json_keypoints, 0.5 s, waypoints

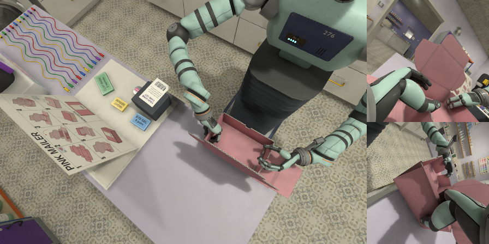R 530 -99 878, 38 1 -92, -3 100 0, 7, tips 9 29 103, 18 49 104, 4 49 104. L 476 93 924, 14 -99 -4, -99 -14 -6, 35, tips 12 -15 105, 17 -63 105, 4 -63 106. Base. Camera 698 -23 1591, -21 -26 -94, -61 79 -9
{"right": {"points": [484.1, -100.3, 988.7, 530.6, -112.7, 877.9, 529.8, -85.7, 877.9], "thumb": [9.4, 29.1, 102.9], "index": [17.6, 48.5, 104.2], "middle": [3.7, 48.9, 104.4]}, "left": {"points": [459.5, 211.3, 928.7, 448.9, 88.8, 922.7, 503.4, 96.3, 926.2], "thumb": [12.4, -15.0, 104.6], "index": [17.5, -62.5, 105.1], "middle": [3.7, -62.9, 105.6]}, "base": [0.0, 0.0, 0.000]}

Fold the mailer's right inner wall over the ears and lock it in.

{"right": {"points": [485.9, -131.9, 986.9, 530.9, -109.6, 877.5, 530.3, -90.2, 883.0], "thumb": [16.8, 61.6, 85.4], "index": [16.2, 29.2, 93.8], "middle": [4.1, 38.4, 98.7]}, "left": {"points": [460.2, 210.5, 922.3, 447.0, 87.7, 917.0, 506.0, 95.7, 920.9], "thumb": [0.3, -12.0, 102.9], "index": [17.5, -62.2, 105.6], "middle": [2.4, -65.8, 105.3]}, "base": [0.0, 0.1, 0.000]}
